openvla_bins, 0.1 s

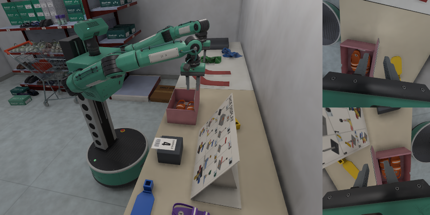R 158 -100 950, 9 82 56, -96 -7 26, 36. L 255 -308 1237, 8 83 55, 97 7 -25, 36. Base. Camera 1524, -9 -83 -55

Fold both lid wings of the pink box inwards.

128 128 128 128 128 128 83 129 128 128 128 128 128 84 128 128 128
